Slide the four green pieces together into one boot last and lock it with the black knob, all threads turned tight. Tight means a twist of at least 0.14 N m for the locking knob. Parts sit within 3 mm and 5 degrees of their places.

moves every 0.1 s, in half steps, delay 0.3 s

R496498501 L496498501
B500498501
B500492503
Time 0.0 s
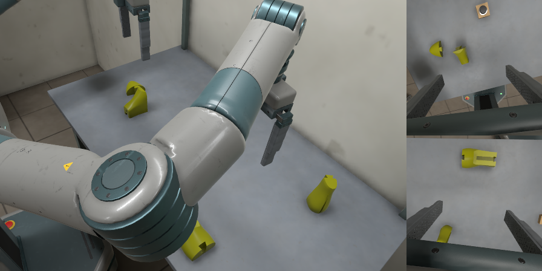C547 R537625364499600501448499585128e491575294 L463628454500600500552500415128e408581516

L498498499 B499484506
B499476510
B498469513
B498461516
B498455519
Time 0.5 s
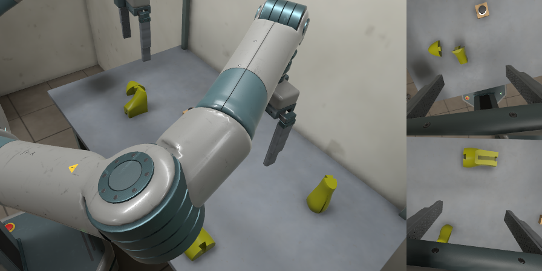C547 R539625362499600500447499585128e496575291 L464628452500600500554500416128e409581511

B498449521
B498444523
B498439525
B498436527
B498433528
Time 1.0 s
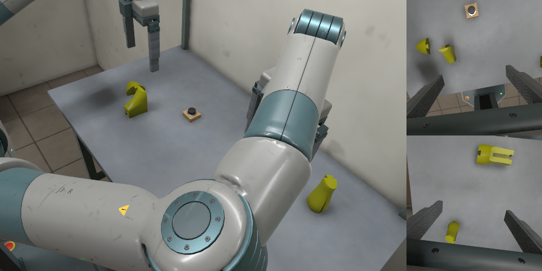C547 R553625353499600500441499581128e514575279 L472627437500600500560500420128e412581493

B498431528
B498430529
B497430529
R497496501 B497430529
B498432528
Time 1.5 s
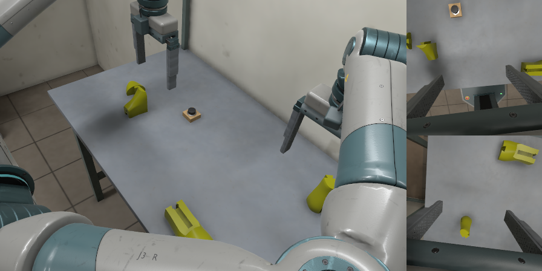C547 R573626343499600500433499574128e542575266 L484627418500600500568500426128e418581468

B498435527
B498438525
B498443524
B498448522
B498454519
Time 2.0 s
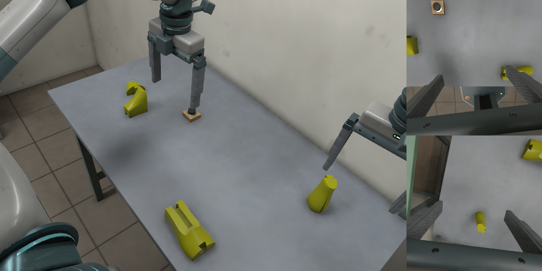C547 R595625335499600500425499567128e572575255 L498628400500600500575500434128e427581443

B498460516
B498467514
B499474511
B499482507
B500490504
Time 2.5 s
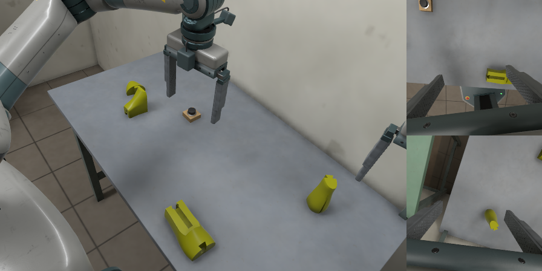C547 R609625331499600500421499561128e591575250 L508627390500600500579500439128e435581428

hold
hold
hold
hold
hold
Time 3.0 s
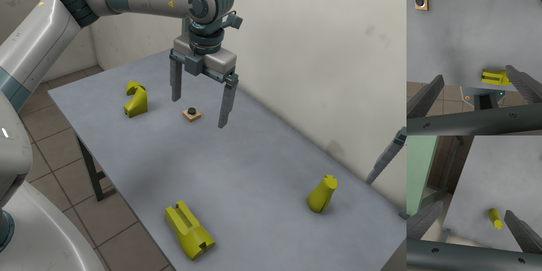C547 R612625331499600500420499560128e596575249 L510628388500600500580500440128e436581425

hold
hold
hold
R465514506500490500472 L478514516496480502460e475490506
R433534509500478500500 L460530532492456504460e448492515
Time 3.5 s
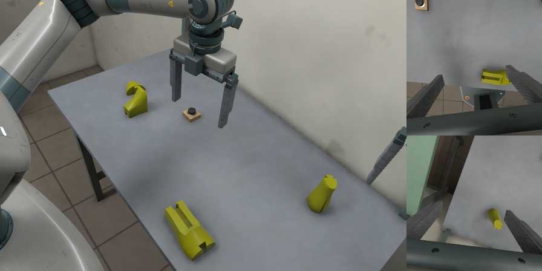C547 R612625330499600500420499560128e596575248 L510627387500600500580500440128e437581424

R399552516500466500500 L437548552485428506460e416512531
R381560519500460500500 L423560564481410505481e397536539
R372566522500456500500 L415568574476400504500
R367570521500454500500 L416572576474396500500
R368570520499454502500e505508542 L417570578475394496500
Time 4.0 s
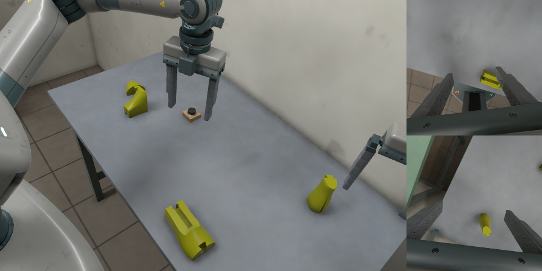C547 R598633333500600500411500546105e597576249 L502635395498600492596500474077e423582429

R368570520500454503500e504504554 L419570579476394494500e345576517
R368570520500456503500e501502567 L420570580479394491500
R367570521500456503500e500506578 L422570581480394487500
R370570521500456503500e496510593 L422570584483394482500
R369570520500454503500e492510602 L423568587486394479500
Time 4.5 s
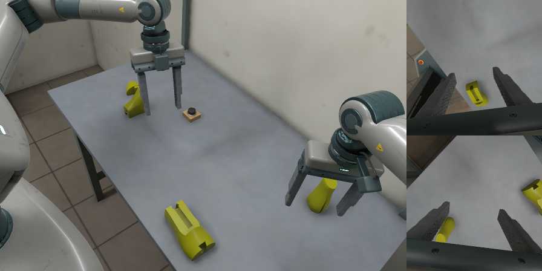C547 R569649337500600500401500512100e597578258 L484651413514596477585500553077e390597434

R369570520502454501500e486510613 L423568590489394479500
R370570518502454501500e479512623 L423568593493396477500
R371570519502456501500e471520632 L421568596497396478500
R373570521500456503500e465528637 L420568597501394476500
R374570519500456503500e454534641 L419564594506396476500
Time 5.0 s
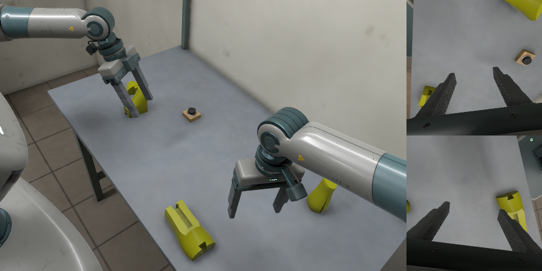C547 R540665342501600500403501477100e595579281 L466667433544590491519500598077e353609425

R378568517502456501500e446538638 L422560588509404479500
R395558515502464501500e445534620 L434548573508420483500
R419544510502472501500 L451534553507440488500
R451524505500484503500 L474516530505464494500
L489506511504484498500
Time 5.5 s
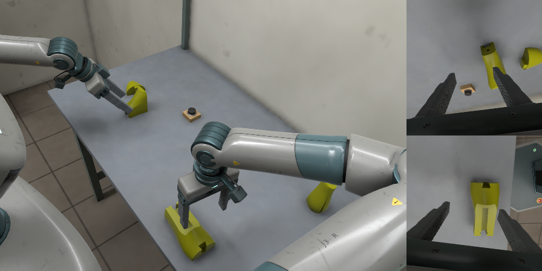C547 R513681347501600500415501447100e584585312 L449682454550581531446500584077e333616413

hold
hold
hold
hold
hold
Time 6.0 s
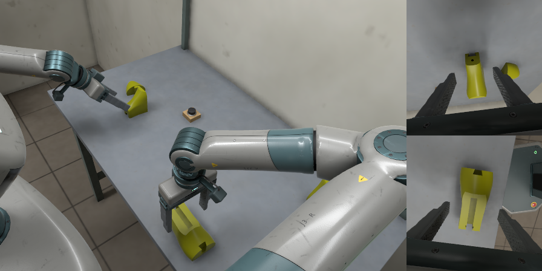C547 R507684348500600500419500441100e580588318 L445684457546579541434500575077e332617412

hold
R501498496 L501496496
hold
hold
L501496498
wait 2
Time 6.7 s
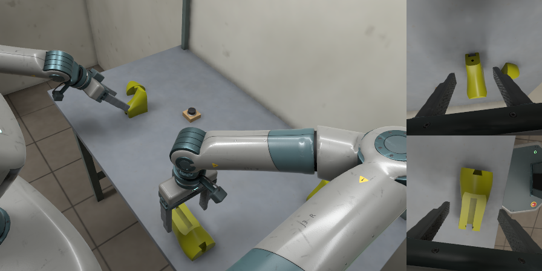C547 R507684348500600500419500441100e581588318 L445684457546579541434500575077e332617412

R502524497 L512518507
R502548497 L525538517
R502568497 L536554525
R501570498 L538556529
R501560498 L530548523
R501544496e493532512 L521536516
R500524497e498512506 L512518507
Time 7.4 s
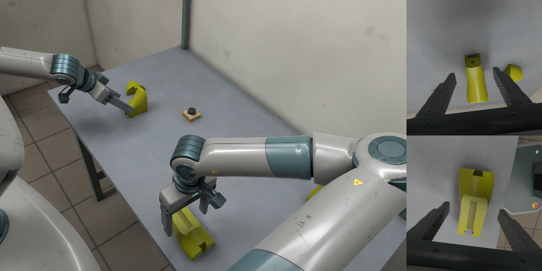C547 R507693348500600500419500441100e581596320 L450691461546579540434500575077e338620416

Re498506503
hold
hold
hold
R500500497500500500460 L501496498500500500462
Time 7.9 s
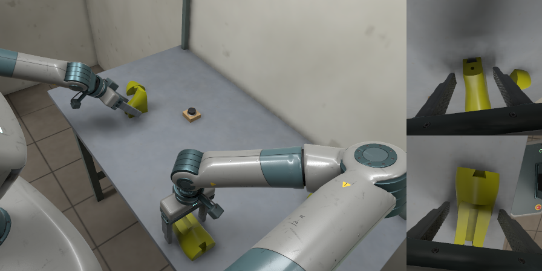C547 R507700348500600500419500441100e581600322 L453698464546579541434500575077e342622419

R500500497500500500460
R500498497500500500460
R501498496500500500490 L500498497
R501498496500500500490
R500498497500500500490 L500498497500500500494
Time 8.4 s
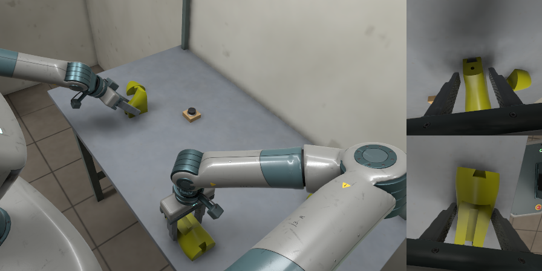C547 R507700348500600500419500441068e581600322 L453698464546579540434500575043e342622419

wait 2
R499474507500514500500
R500454520501532498500
R500454543501560498500
R498472559500582500500e485488516
R497490569502598501500e483502522
R497496573502604501500e479506527
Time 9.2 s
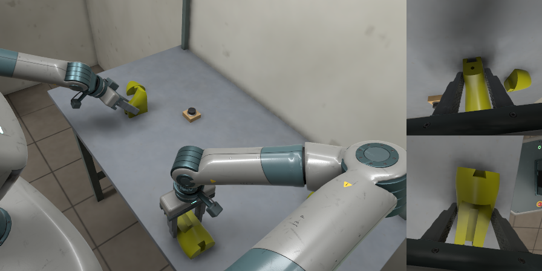C547 R507696350500600500413500451068e580597322 L453698464547579540434500575043e342622419

R497498573503604500500e478506528
R497498573500604500500e473506532
R498498574500604500500
R498496574502606501500
R498496574503606500500
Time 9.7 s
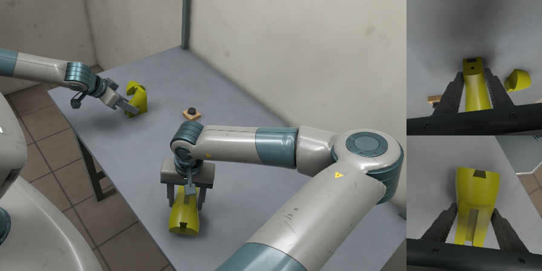C547 R506694366500600500403500525068e575598328 L453698464546579540434500575043e342622419

R497496573503606500500
R497498573501604498500e466506534
R497498573503604500500e463504535
R497498573502604501500e460500535
R497496573502606501500e463504532
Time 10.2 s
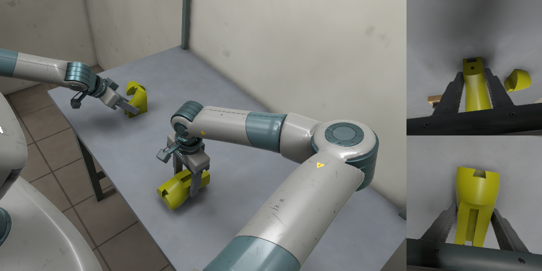C547 R506695383500600500452501588068e568600335 L453698464546579540434500575043e342622419

R498496574502606501500e457506535
R497496573503604500500
R498496572503600500500
R498498564503594500500
R499510550501574498500
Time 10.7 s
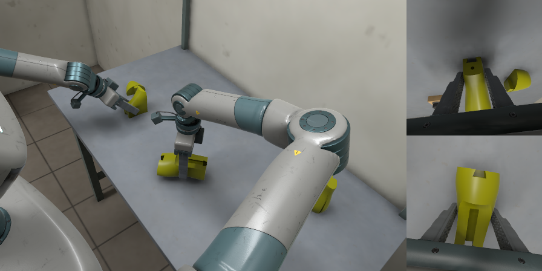C547 R505695400500600499532501595068e559600343 L453698464546579540434500575043e342622419

R498522532501548498500
R500524513501524498500
R500518503
R501508498502502501500
hold
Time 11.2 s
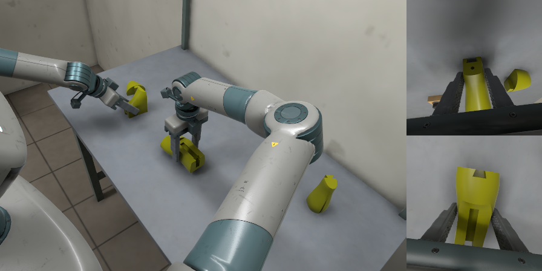C547 R504698412501600499579500561068e552604348 L453698464546579540434500575043e342622419

hold
hold
R500498497500500500520
hold
hold
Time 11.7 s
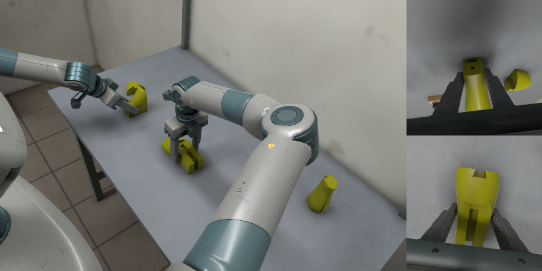C547 R505700413500600500580500560068e552605348 L453698464546579540434500575043e342622419

hold
R501480498 L501480496500498500500
R501448498 L502448494499498502500
R509412495 L512410484495492506500
R523388487500504500500 L524386468489484511500e542462527
R550390475500510500484 L542388446480472520500e585452550
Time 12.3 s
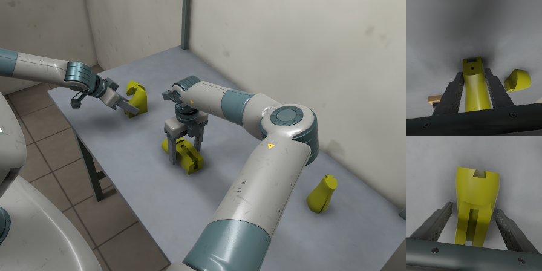C547 R504699413500600500580500560088e553603348 L453697464546579541433500575043e342621419

R582412462500518500500 L557402426472462526500e628446563
R609444453500522500500 L571426408461454531500e661444569
R624468447500526500500 L579448394456448531500e688450561
R628480445500526500500 L585466386450446529500e689462547
R630484443500526500500 L589478379445444526500e678476531
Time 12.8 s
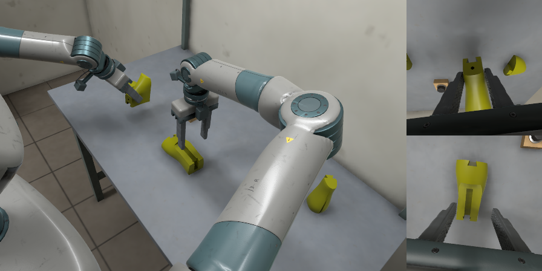C547 R514678409500600500584499554072e563590338 L461675455528589535421501561043e361611429

R630484443500526500500 L593486377441442520500e658490518
R630484444498526499500 L595492377441442515500e635506508
R630484444498528499500 L598494376440442509500e617520502
R628484445498528499500 L600494377439444503500e590532499
R630486444500528500500e545498426 L604492378440442496500
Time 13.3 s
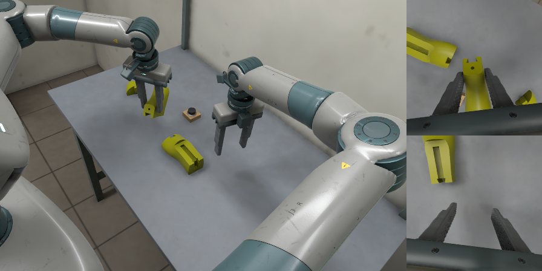C547 R543673397500600501593500536072e580587319 L480670430501600500402501522043e398606436

R630486443500526500500 L607492381441442492500
R630482446500526500500 L609488382440442486500
R628486445498526499500 L612488384442442480500
R628486445500526497500 L606498395444444474500
R626486445500526497500 L596518412448446472500
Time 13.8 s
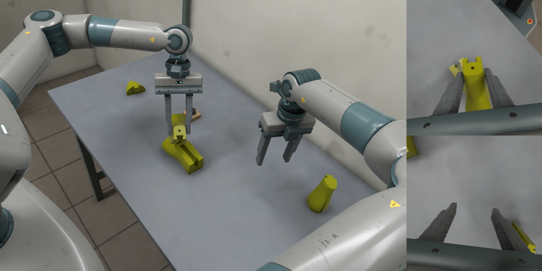C547 R573670385500600500599500515072e590587301 L503669403510590457403500478043e412614436

R614486451501524498500 L567540443460458477500
R592488460500520500500e511504473 L529556479477474484500
R562490472498514499500 L502550504
R531494486 L493530509
R509496495 L494510505
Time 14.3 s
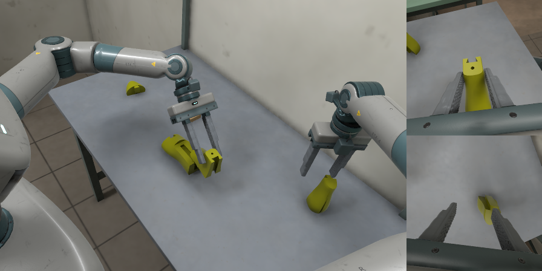C547 R601668374500600500600500496072e596589288 L524673384544564437418499443043e409633434

hold
hold
hold
L498498499
R496496499
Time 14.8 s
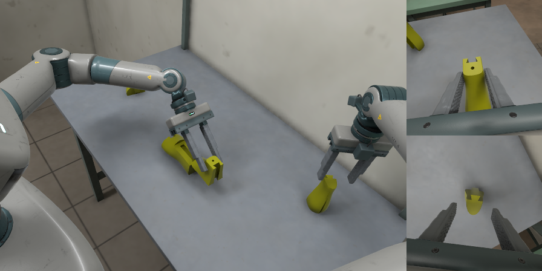C547 R607667371500600500600500491072e596588288 L524678385547562437420500440043e407636434

R494496501
hold
hold
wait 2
R497518498 L492502504
R497540498 L488504509
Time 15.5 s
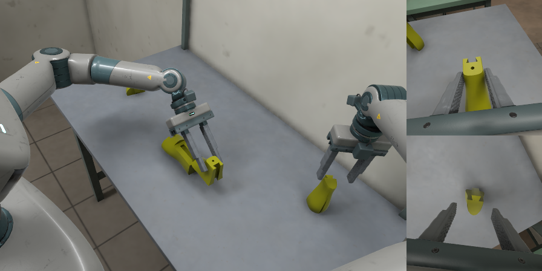C547 R606667372500600500600500491072e596588288 L524678385547562437420500440043e407636434

R498558496 L485506516
R500560497 L483502519
R500550497 L481500521
R498536499 L480498523
R498520499 L475498529
R498508499500500500462 L469498537
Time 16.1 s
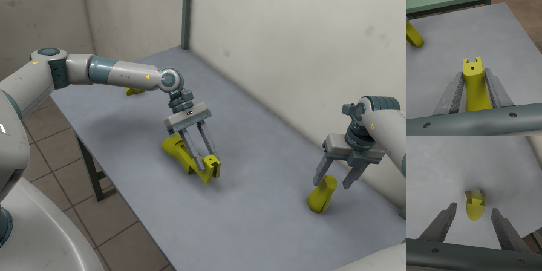C547 R606677371500600499600500491072e597593288 L521680388547562437420500440043e404637434

L463498547
L461498551
L461498551
L462498546
L468498538
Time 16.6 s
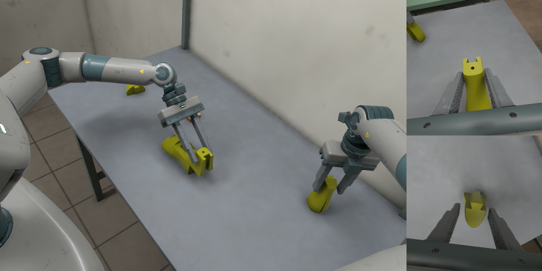C547 R606681371500600499600500491039e597595289 L515680396547562437420500440043e398637434

R498496499501500498493 L474498530
L485496516
hold
R498498499500500500504
hold
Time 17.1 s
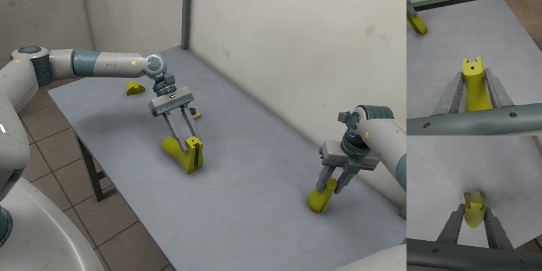C547 R606681371500600500600499491039e597595289 L509680405547562437420500440043e392636434

L498498499
hold
hold
hold
hold
R500498497
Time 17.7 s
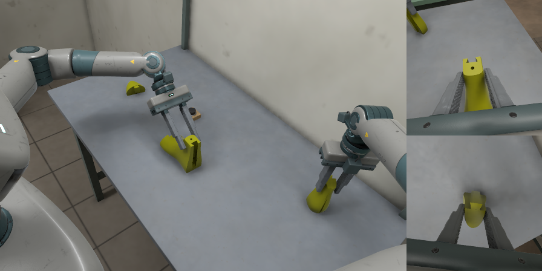C547 R606681371501600500600499491039e597595289 L508680406547562437420500440043e392636434

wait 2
R483468502500496500500 L498498499499500502521
R464440507500492500500 L498492499
R426424521500484500500 L498462499
R391430530500476500500e478456531 L495430504504500501540
R367442534500472500500e473458545 L479424524521510512500
R363448536500470500500e470462552 L458446551540520526500
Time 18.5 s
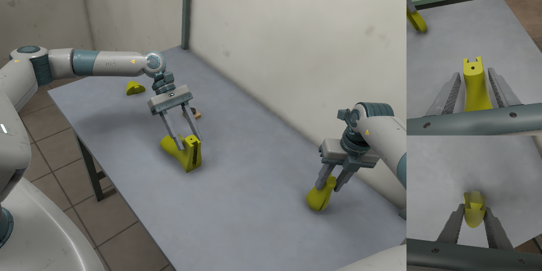C547 R603675372500600500600500494039e596591289 L508679406546562436420499440064e393635434

R363452536499470502500e468468558 L442482579562532538500
R363452536499468502500e464470563 L430512600577538542500
R363452536499470502500e459470567 L424526611583548539500
R362452535500470500500e453468567 L424528615584556532500
R361452536500470500500e448470571 L431524606571574519500
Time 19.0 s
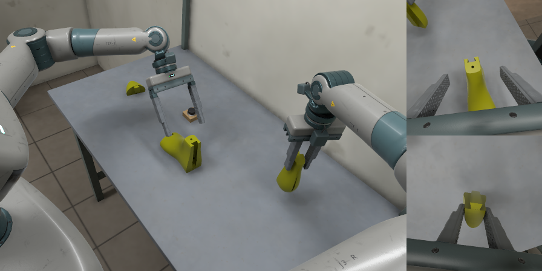C547 R574663380501600499599500516039e590582299 L501668416528582451413501451104e399617436

R361450536502470501500e444470573 L441520593554588509500
R362450538502470501500e438472574 L451516576532600502500
R363452536499470502500e433474574 L459514562517604498500
R365454534499470502500e427476575 L466512554507606498500
R370458534500470500500 L469512550503608500500
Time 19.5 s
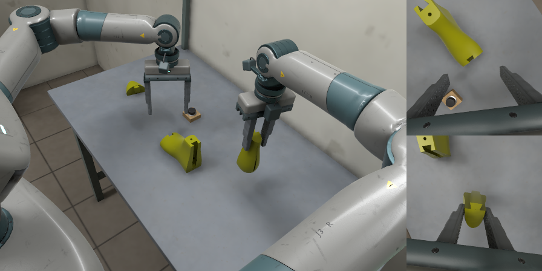C547 R544653389501600499592499539039e578574314 L486674439500600495400500503104e400608436

R402484525502478501500 L468510548503608500500
R438512515502486501500 L469510547502608501500
R474520505 L470508545500606500500
L472510546500606500500
R500500497500498500500 L470510545500608500500e486504499
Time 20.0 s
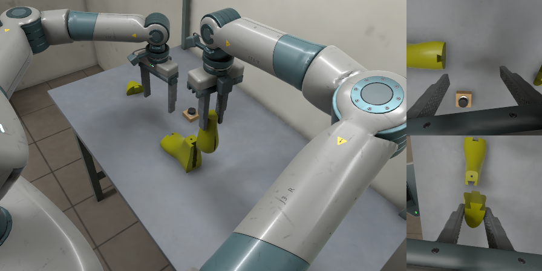C547 R516646396501600499582500557039e564570328 L478677452500600500434500575104e394610436

L467510546501608498500
L465508549501608498500
L462512556501606498500
L453516575502602501500
L442520592502596501500
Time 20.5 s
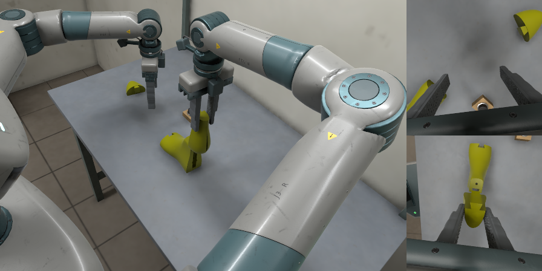C547 R514648397501600499581500559039e564571329 L471680462500600500511500599104e389612436

L430524607502586501500
L426526612500576500500
L433522600502560501500
L446518580503544500500
L469508547503524500500
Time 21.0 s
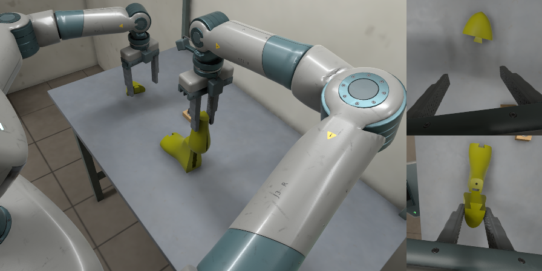C547 R515648397501600499581500559039e564571329 L459685482500600499575500566104e387615435

L486502522
L498496503
hold
L501496496502500501500
hold
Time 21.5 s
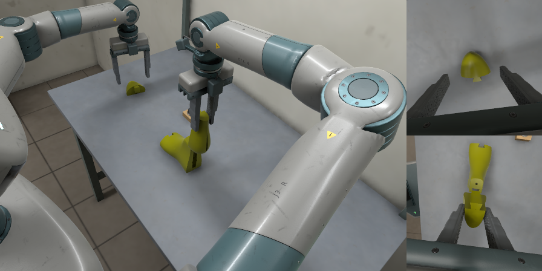C547 R514648397501600499581500559039e564571329 L450688496501600499589500545104e389616436

hold
R501496496 L502496497
L504494495
hold
R501498496
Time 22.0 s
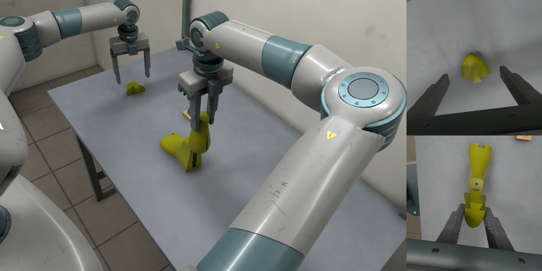C547 R514648397501600499581500559039e564571329 L450688496500600500589500545104e389616436

hold
hold
R501506498 L500520497
R501514498 L500540497
R501520498 L501558496
R498520499 L501558496
